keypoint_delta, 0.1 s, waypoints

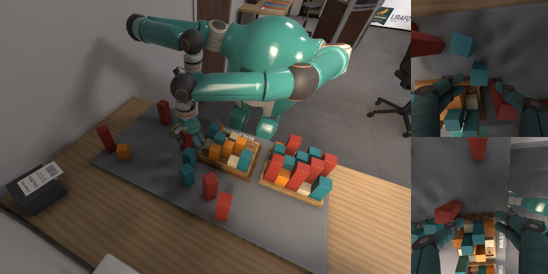R -35 461 606, 1 100 0, 45 0 89, 54, tips 0 -36 145, 12 35 146, -12 35 146. L -49 512 435, 1 100 0, -83 1 55, 54, tips 0 36 145, 12 -35 146, -12 -35 146. Base. Camera 1406, 2 73 68, 100 -2 0

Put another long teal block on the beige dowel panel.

R474499512501502499502500508t500500500i500500500m500500500 L500504500496499502503500497i500500500 B500500500
